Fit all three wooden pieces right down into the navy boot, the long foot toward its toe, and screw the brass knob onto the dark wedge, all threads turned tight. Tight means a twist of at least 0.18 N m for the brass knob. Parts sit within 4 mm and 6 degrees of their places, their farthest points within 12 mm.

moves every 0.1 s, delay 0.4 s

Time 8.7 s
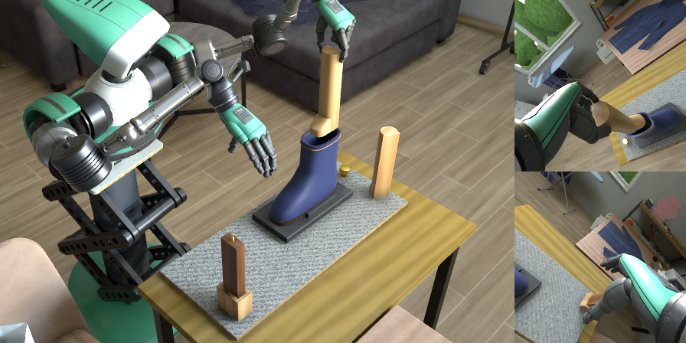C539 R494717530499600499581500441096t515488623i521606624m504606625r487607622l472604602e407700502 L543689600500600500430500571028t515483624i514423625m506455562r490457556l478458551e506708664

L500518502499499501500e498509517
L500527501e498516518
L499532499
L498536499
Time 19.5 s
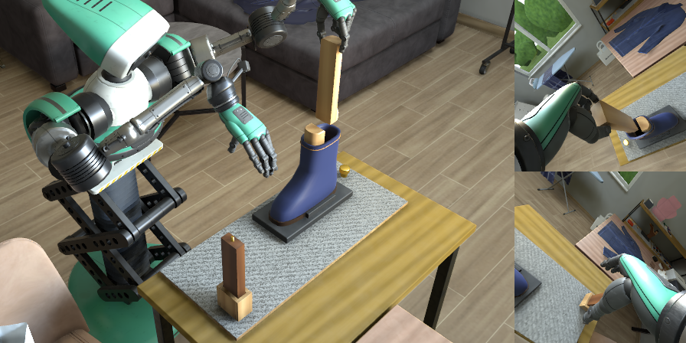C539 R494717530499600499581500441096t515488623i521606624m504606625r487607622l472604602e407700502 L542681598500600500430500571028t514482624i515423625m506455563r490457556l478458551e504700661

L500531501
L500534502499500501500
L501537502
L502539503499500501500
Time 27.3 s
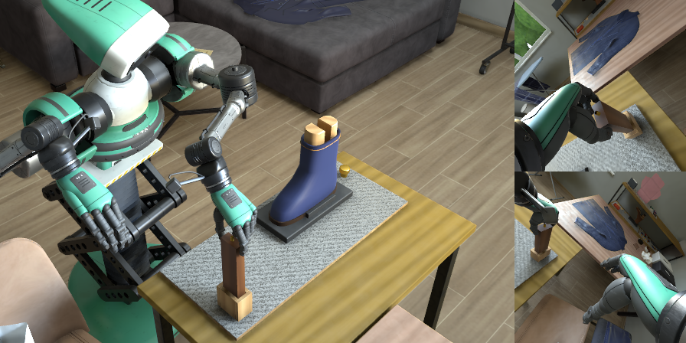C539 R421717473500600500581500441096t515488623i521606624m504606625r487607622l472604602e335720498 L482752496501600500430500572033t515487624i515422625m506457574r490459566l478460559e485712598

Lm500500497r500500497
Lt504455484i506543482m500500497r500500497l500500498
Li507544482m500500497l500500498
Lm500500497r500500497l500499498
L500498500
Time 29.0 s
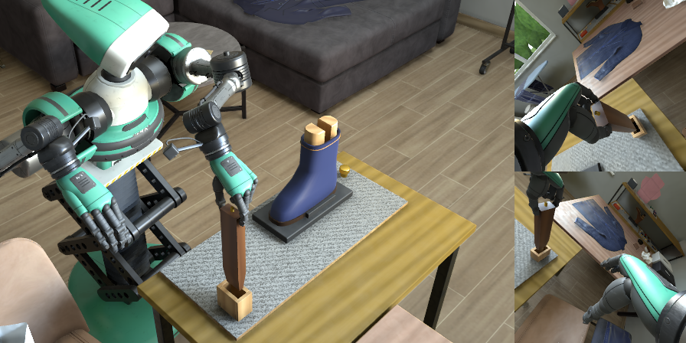C539 R421717473500600500581500441096t515488623i521606624m504606625r487607622l472604602e335720498 L483729498501600500430500572029t516484624i514424625m506455564r490458556l478458551e481700599

L523470540t503456484m500499499r500499500e516492531
L523470540e513490532
L523472541
L523472542500500500500
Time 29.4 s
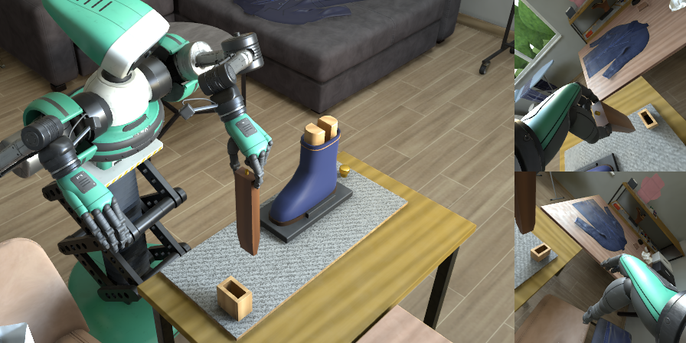C539 R421717473500600500581500441096t515488623i521606624m504606625r487607622l472604602e335720498 L491714512501600500430501572029t516484624i514424625m506455564r490458556l478458551e489693611

L524473542
L524474543
L524475543
L524475543e503496529
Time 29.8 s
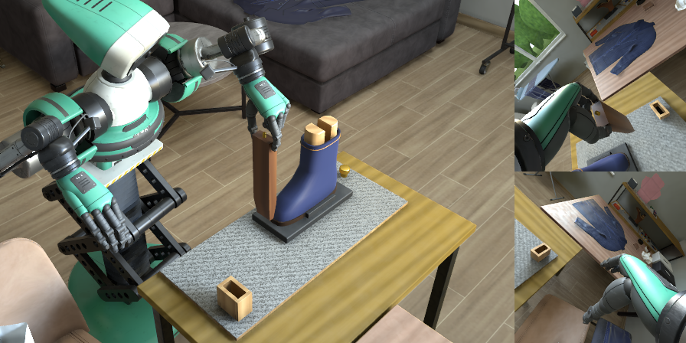C539 R421717473500600500581500441096t515488623i521606624m504606625r487607622l472604602e335720498 L501702529500600500430500572029t515484624i514424625m506454563r490457556l478458551e495690625

L524477544e502496529
L525478544e501498528
L525480545
L525482545
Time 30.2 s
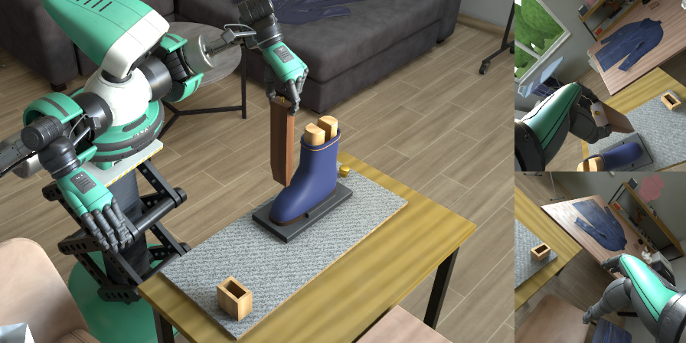C539 R421717473500600500581500441096t515488623i521606624m504606625r487607622l472604602e335720498 L512691547500600500430500572029t515484624i514424625m506454563r490457556l478458551e499689638

L526484545
L526487546
L525491545
L523496542e499504523
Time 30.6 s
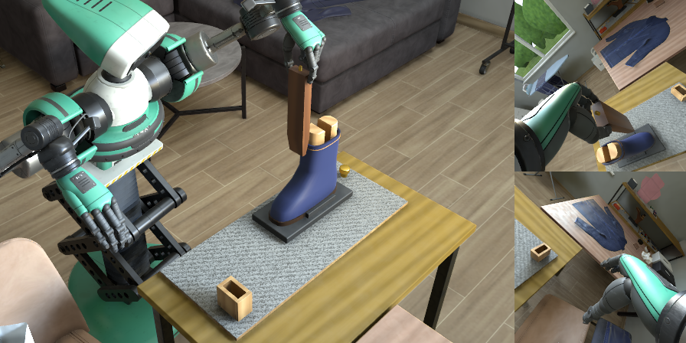C539 R421717473500600500581500441096t515488623i521606624m504606625r487607622l472604602e335720498 L522682566500600500430500572029t515484624i514424625m506454563r490457556l478458551e499688650

L518503533
L513509524
L507511514500500500500
L503508506
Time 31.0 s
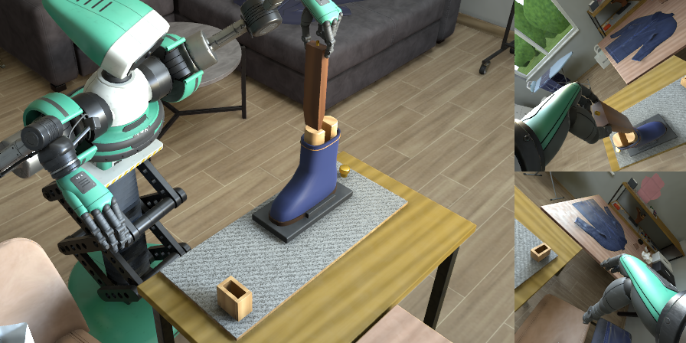C539 R421717473500600500581500441096t515488623i521606624m504606625r487607622l472604602e335720498 L533676586500600500430500572029t515484624i514424625m506454563r490457556l478458551e500690659

L500504501
hold
hold
hold
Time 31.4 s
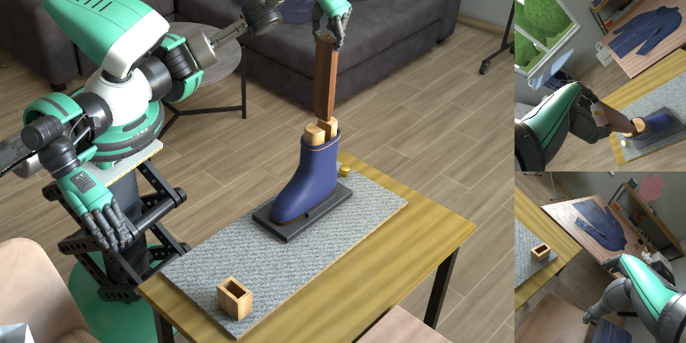C539 R421717473500600500581500441096t515488623i521606624m504606625r487607622l472604602e335720498 L539679597500600500430500572029t515484624i514424625m506454563r490457556l478458551e500693667

L500502500t502456484
L500506499501501500500
L500513499
L499519499501501500500
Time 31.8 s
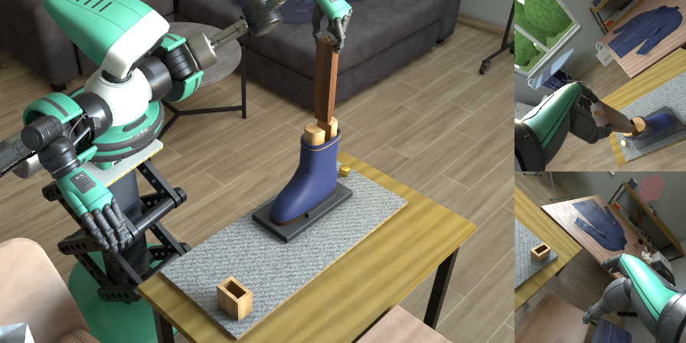C539 R421717473500600500581500441096t515488623i521606624m504606625r487607622l472604602e335720498 L540681597500600500430500572029t515484624i514424625m506454563r490457556l478458551e500694668

L499523500
L501531500t507457485
L505541501
L509551502
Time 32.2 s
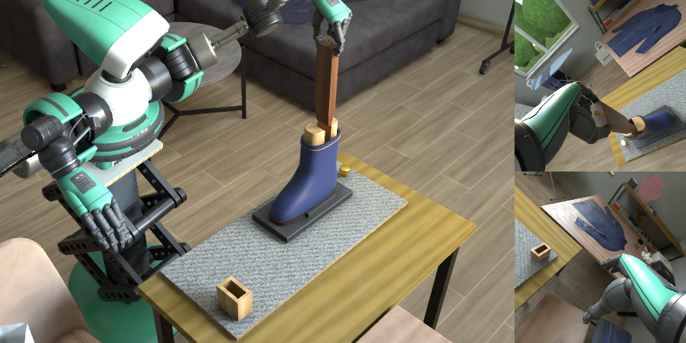C539 R421717473500600500581500441096t515488623i521606624m504606625r487607622l472604602e335720498 L540684597500600501431499572029t512483624i514424625m506454563r490457556l478458551e501696669

L510502500500500501500t506465488i507551484
hold
L508500500501500501500
hold
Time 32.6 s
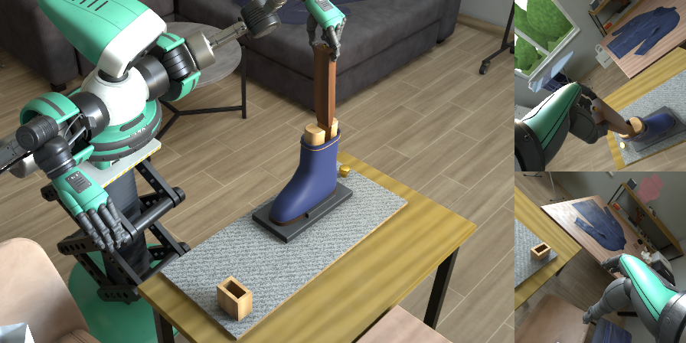C539 R419717473501600500581500441096t515488623i521606624m504606625r487607622l472604602e335720498 L536687596503600499432503573025t513476622i514416623m506454563r490457556l478458551e501699672

hold
L500500501t505462485i504550484
L496494502
L497494501
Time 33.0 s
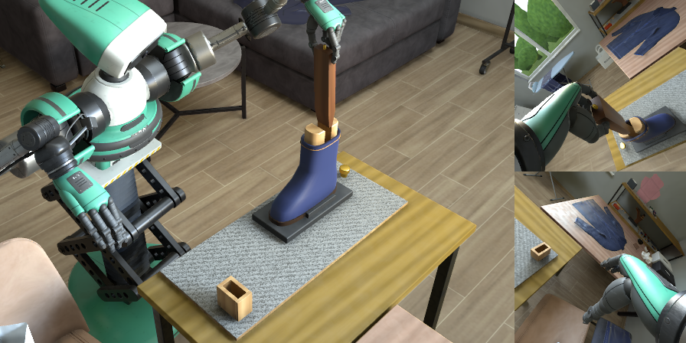C539 R420717473500600500581500441096t515488623i521606624m504606625r487607622l472604602e335720498 L537686596503600499432503573025t515476622i517416624m506454563r490457556l478458551e501699672

L500495500499499501500
L503495500498498502500
L503495502498498502500
L502495503498498503500
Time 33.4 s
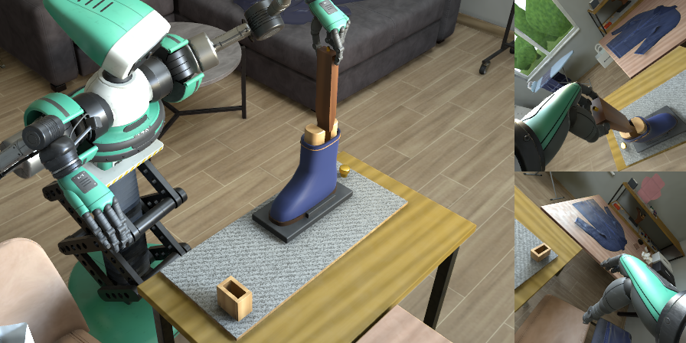C539 R421717473500600500581500441096t515488623i521606624m504606625r487607622l472604602e336720497 L539687596502600499432502573026t514477623i516417624m506454563r490457556l478458551e502700672

L502495503498497503500
L502496502498497503500
L502497502498498502500
hold
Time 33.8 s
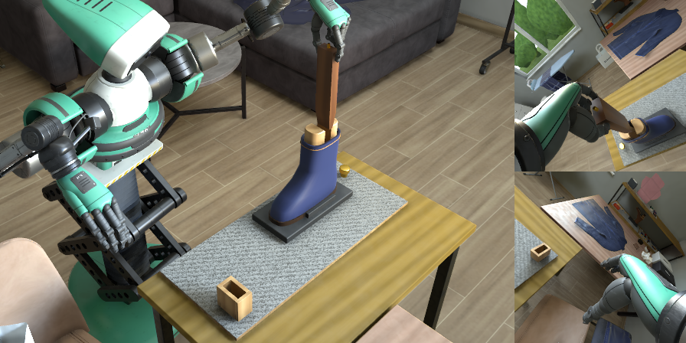C539 R421717473500600500581500441096t515488623i521606624m504606625r487607622l472604602e335720498 L539685596500600497430502572026t514477623i516417624m506454563r490457556l478458551e501699671

hold
hold
hold
hold
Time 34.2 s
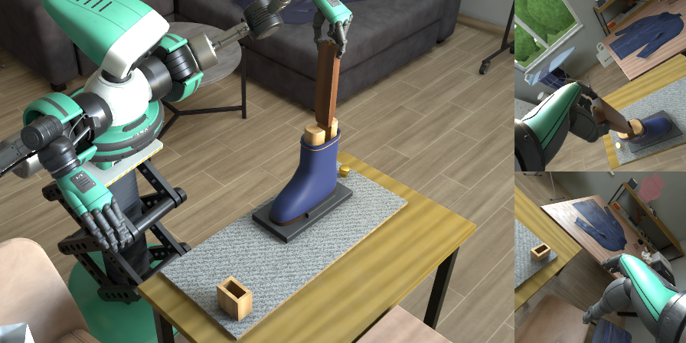C539 R421717473500600500581500441096t515488623i521606624m504606625r487607622l472604602e335720498 L540684597496600494428501569026t514477623i516417624m506454563r490457556l478458551e501698671

L500500500
L499500499
L499500500
hold
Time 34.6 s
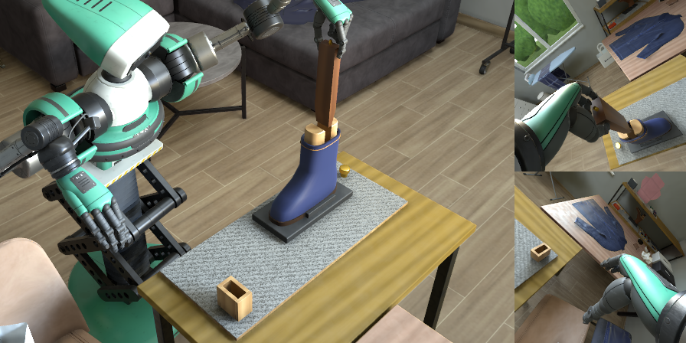C539 R421717473500600500581500441096t515488623i521606624m504606625r487607622l472604602e335720498 L540684597496600493428502569026t514477623i516417624m506454563r490457556l478458551e501698671

hold
hold
L499499500
L498500501501500500500
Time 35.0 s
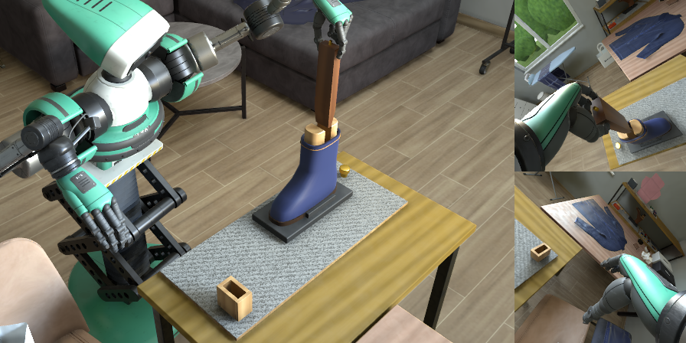C539 R421717473500600500581500441096t515488623i521606624m504606625r487607622l472604602e335720498 L540684597496600493428502569026t514477623i516417624m506454563r490457556l478458551e501698671

L496500501501500499500
L496501502501500499500
L497502502
L498504501
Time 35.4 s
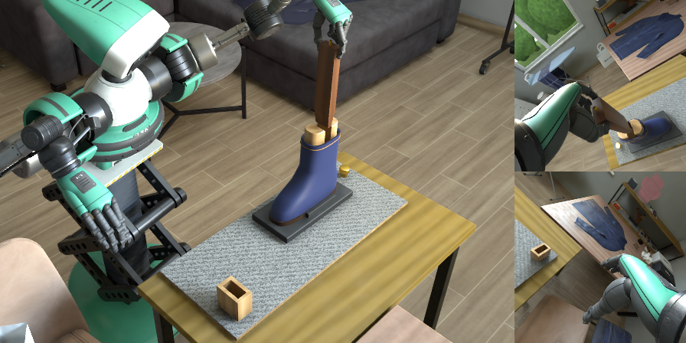C539 R421717473500600500581500441096t515488623i521606624m504606625r487607622l472604602e335720498 L540684597496600494428502569026t514477623i516417624m506454563r490457556l478458551e501699671

R500500500 L499505500
L500505500
L500504500
L500504500
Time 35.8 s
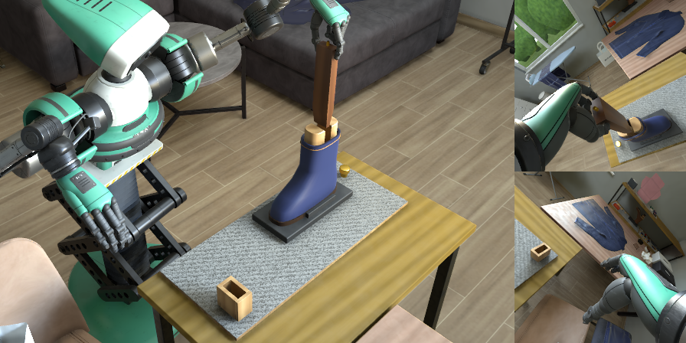C539 R421717473500600500581500441096t515488623i521606624m504606625r487607622l472604602e335720498 L539685598497600495428501569026t514477623i516417624m506454563r490457556l478458551e501699672

L500503500
hold
hold
Lt506461484
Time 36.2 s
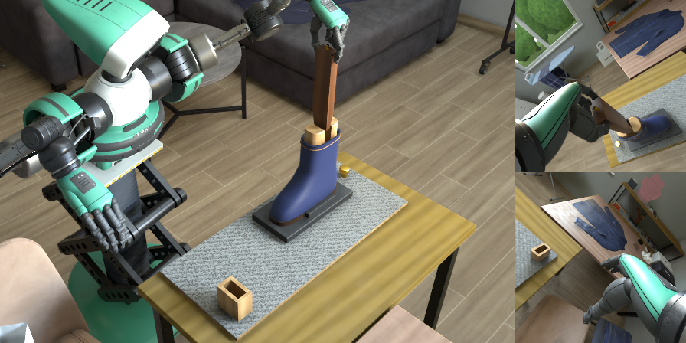C539 R421717473500600500581500441096t515488623i521606624m504606625r487607622l472604602e335720498 L539688598497600495428501569026t514477623i516417624m506454563r490457556l478458551e501700673

hold
L499500500
L499502500
L500504501
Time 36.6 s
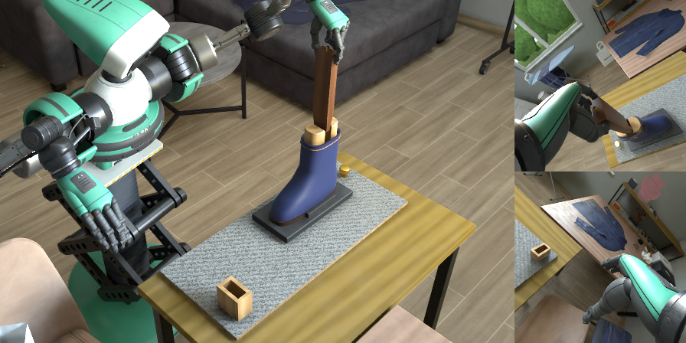C539 R421717473500600500581500441096t515488623i521606624m504606625r487607622l472604602e335720498 L539688598497600495428501569026t514477623i516417624m506454563r490457556l478458551e502701674

L500507501e498501507
L499509501501500500500e498502507
L499510501
L499512500
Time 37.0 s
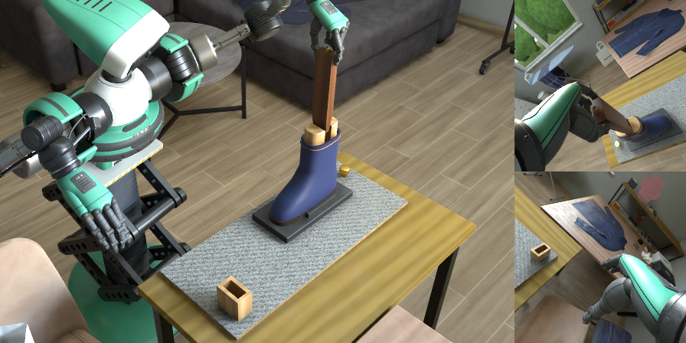C539 R421717473500600500581500441096t515488623i521606624m504606625r487607622l472604602e335720498 L539689598497600495428501569026t515477623i516417624m506454563r490457556l478458551e502701674

L500513500
L500517500
L501525500
L503533500t505464486i505551483
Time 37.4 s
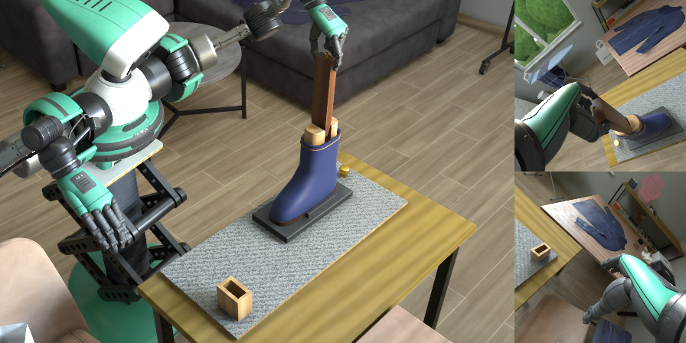C539 R421717473500600500581500441096t515488623i521606624m504606625r487607622l472604602e335720498 L539694598497600496428501569026t515477623i516417624m506454563r490457556l478458551e501703676

L503536500
L503537500
L502537500
L501537499
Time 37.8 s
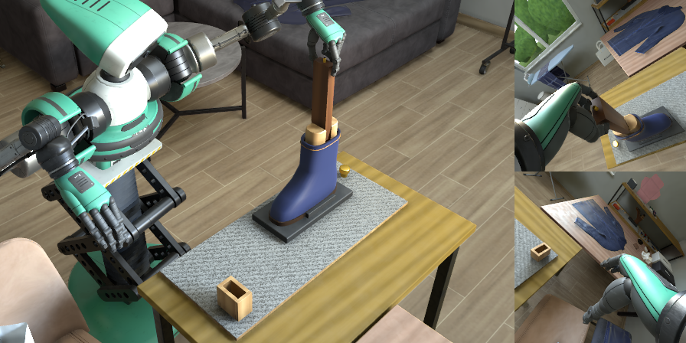C539 R420717473500600500581500441096t515488623i521606624m504606625r487607622l472604602e335720498 L538698598498600495428502569026t514477623i516417624m506454563r490457556l478458551e501705679

L501537499
L501538500
L501538500
L501538500
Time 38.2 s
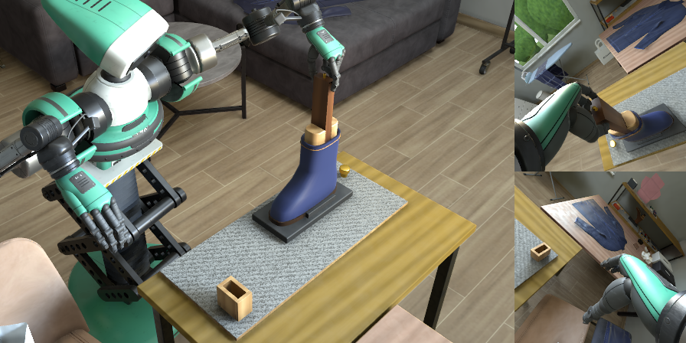C539 R421717473500600500581500441096t515488623i521606624m504606625r487607622l472604602e335720498 L538710598498600495428502569026t513477623i515417624m506454563r490457556l478458551e500711684

L501537500
L501538499e495505511
L501538499e494506509
L500537500
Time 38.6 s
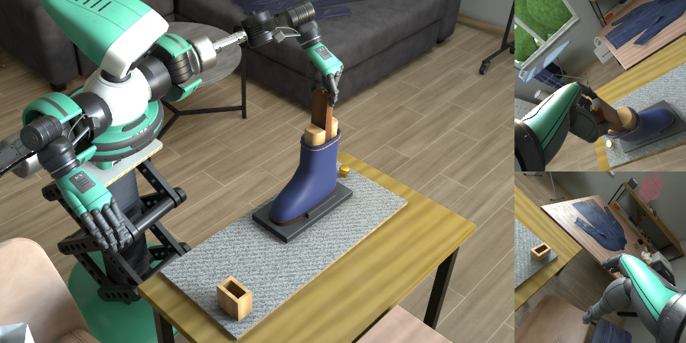C539 R421717473500600500581500441096t515488623i521606624m504606625r487607622l472604602e335720498 L538721598498600494428502569026t513477623i515417624m506454563r490457556l478458551e499715688

L500536500
L500533500
L500528500
L500521500
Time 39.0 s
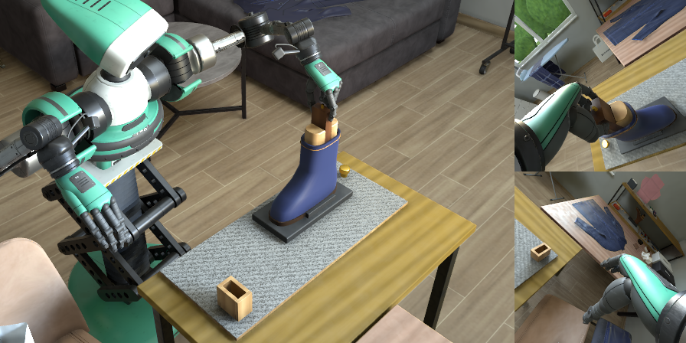C539 R421717473500600500581500441096t515488623i521606624m504606625r487607622l472604602e335720498 L539733598498600494428502569026t513477623i515417624m506454563r490457556l478458551e496718692

L500515500
hold
hold
hold
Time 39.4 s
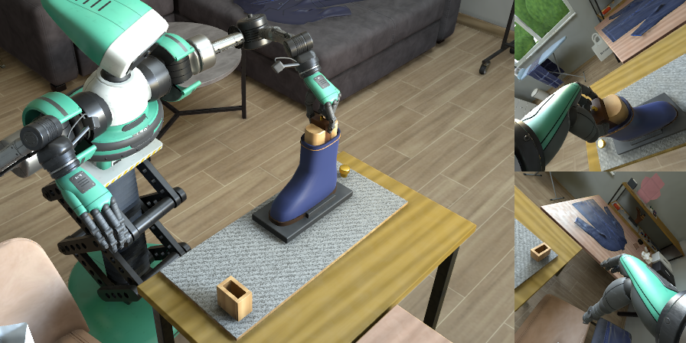C539 R421717473500600500581500441096t515488623i521606624m504606625r487607622l472604602e335720498 L539742598498600494428502569026t513477623i515417624m506454563r490457556l478458551e495721695

L500512500
L500515500
L500518500
L500519500
hold
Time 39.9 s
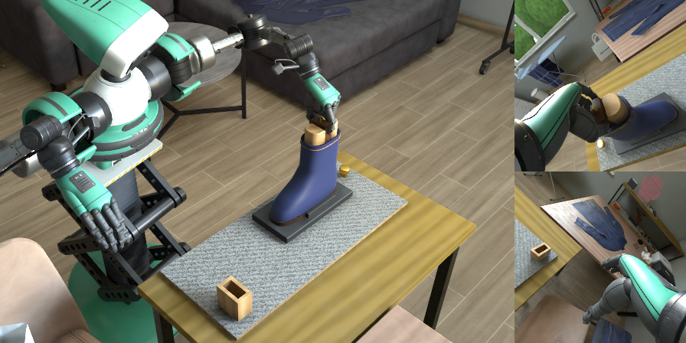C539 R421717473500600500581500441096t515488623i521606624m504606625r487607622l472604602e335720498 L539742598498600494428502569026t513477623i515417624m506454563r490457556l478458551e495721695

L500512500
L500507500
L500503500
L500502500
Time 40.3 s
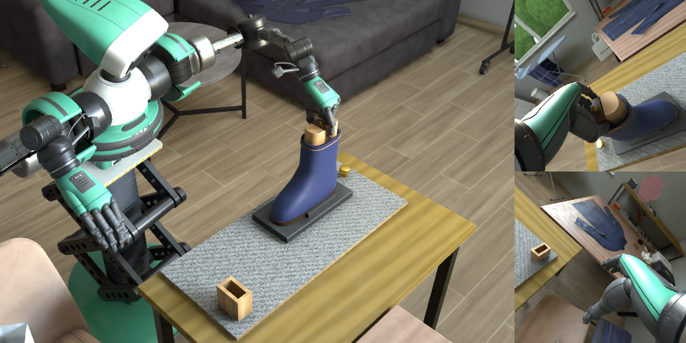C539 R420717473500600500581500441096t515488623i521606624m504606625r487607622l472604602e335720498 L539745598498600494428503569026t513477623i515417624m506454563r490457556l478458551e494721696

hold
hold
Lt502480495i502527496
L500502499t499500500i500501500
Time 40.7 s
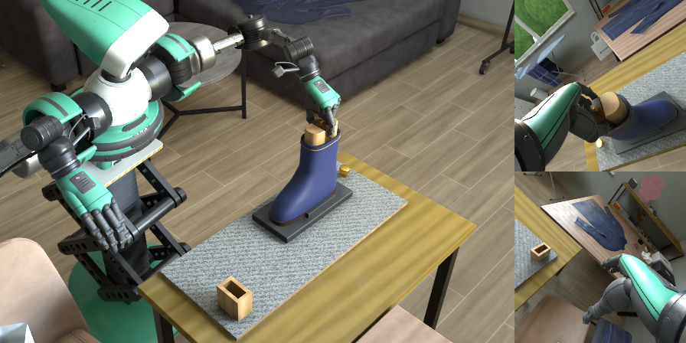C539 R421717473500600500581500441096t515488623i521606624m504606625r487607622l472604602e335720498 L539744598497600495428502569026t514477623i515417624m506454563r490457556l478458551e494721695

L501501499t500501500i500499500
L502501499i500497500
L502500498t500500499i500498500
L502498498t500501500i500497500
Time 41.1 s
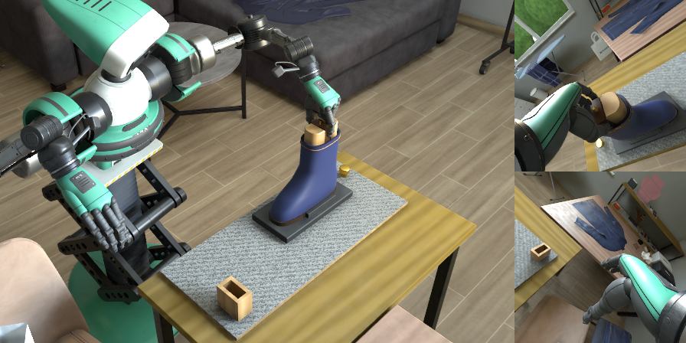C539 R421717473500600500581500441096t515488623i521606624m504606625r487607622l472604602e335720498 L539744598497600495428502569027t514479624i514418624m506454563r490457556l478458551e494721695

L502491499t501509500i501495500m500501504r500500503l501502502
L501484499t502512501i501498501m500502507r500501504l500501503
L500474500t502511501i500501501m500502507r500502507l501502506
L501468502t501504501i500504501m500501507l500501504
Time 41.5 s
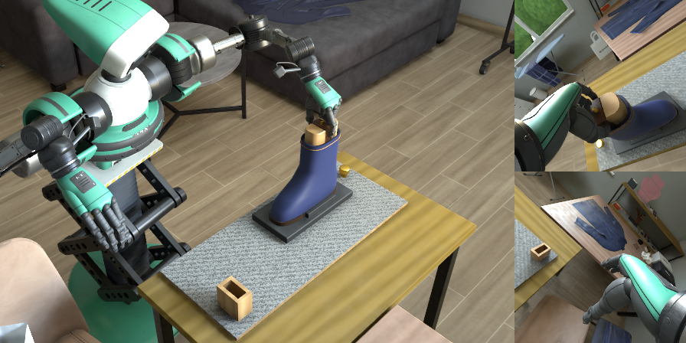C539 R421717473500600500581500441096t515488623i521606624m504606625r487607622l472604602e335720498 L539744597497600496428501569032t513481623i514415624m506454563r490457556l478458551e495721694

L506470507t500499500i500504500r500499503
L513478514501499500500t500497500r500500502l500500502
L520491524m500499502r500500502
L525505530501499499500
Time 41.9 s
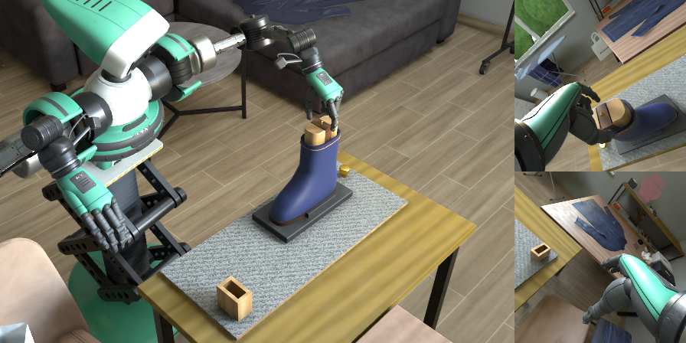C539 R421717473500600500581500441096t515488623i521606624m504606625r487607622l472604602e335720498 L540736597497600495428501569043t515493624i515413625m506457570r490459562l478460556e496720692

L528520533501498499500m500500501r500501501l501500501
L527532532501498499500r500501501
L524542528
L519548524501499499500l500500501
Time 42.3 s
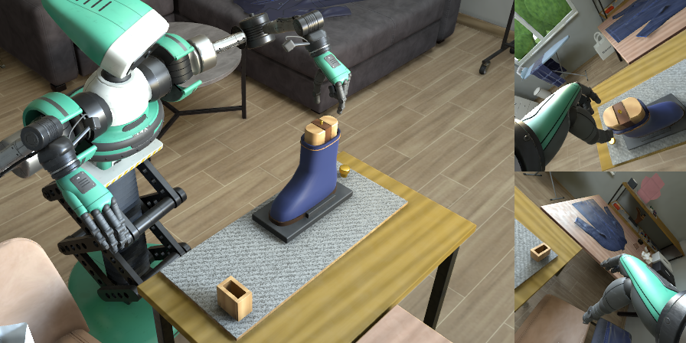C539 R421717473500600500581500441096t515488623i521606624m504606625r487607622l472604602e335720498 L546729605497600496427500568040t515491624i515416625m506456574r490459565l478461558e497718692

L515552519501498499500
L512553515501498499500
L509554512501498499500
L507555509501498499500
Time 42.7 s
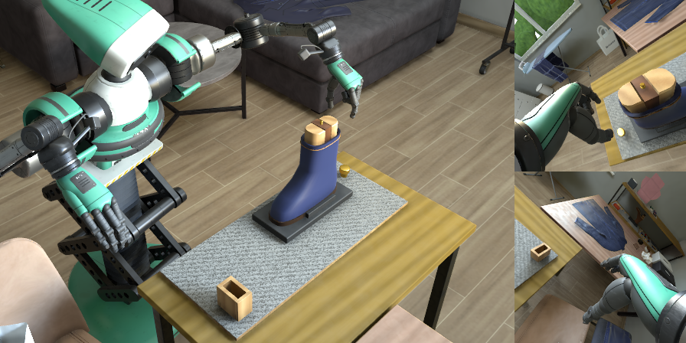C539 R421717473500600500581500441096t515488623i521606624m504606625r487607622l472604602e335720498 L557743617498600497426500567039t515491625i515416625m506457575r490460566l479461559e492722699

L505554506501499498500
L503551504501499499500
L501542503501499499500
L500533502
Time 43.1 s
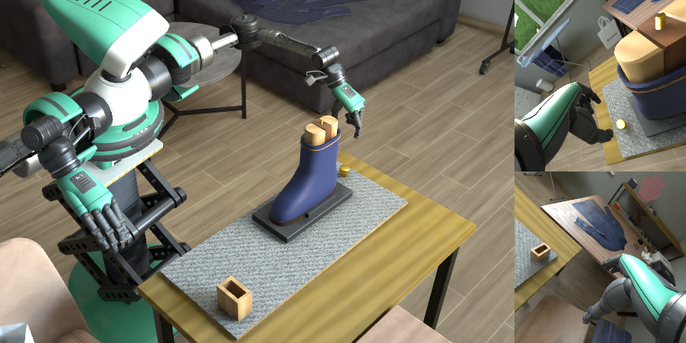C539 R421717473500600500581500441096t515488623i521606624m504606625r487607622l472604602e335720498 L562767623498600499424500565039t515491625i515416625m506457575r490460566l479461560e488725703

L500522501500499499500
L500513500
L500506500
hold
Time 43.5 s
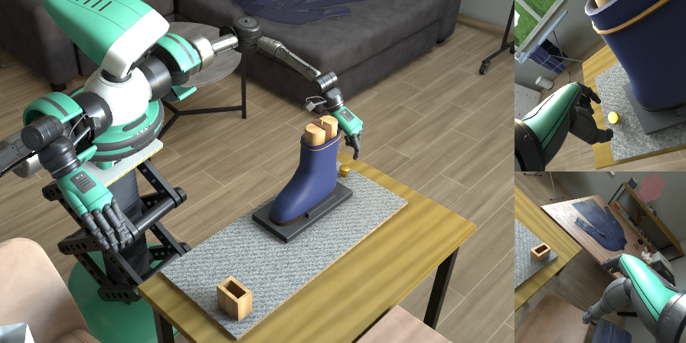C539 R421717473500600500581500441096t515488623i521606624m504606625r487607622l472604602e335720498 L563787625500600500423500564039t515491625i515416625m506457575r490460566l479461560e488727703

hold
L499500500
hold
L500502500t500496500i500506500
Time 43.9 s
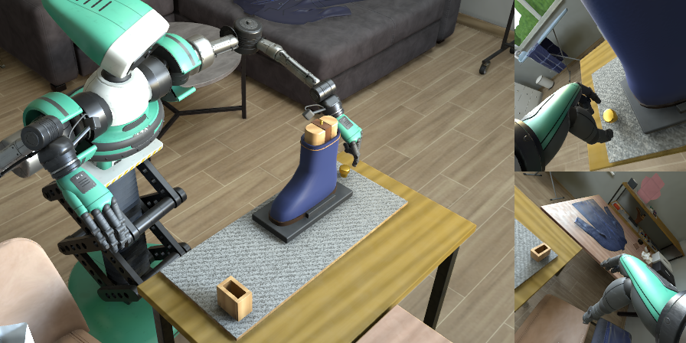C539 R421717473500600500581500441096t515488623i521606624m504606625r487607622l472604602e335720498 L563792625500600500423500564039t515491625i515416625m506457575r490460566l479461560e488728703

L501504499
L502509498t500496500i500506500
L502515498t500497500i500505500
L502517499t500497500i500505500
L501515500t500496500i500504500
L500510500500501500500t500496500i500504500
Lt500496500i500504500
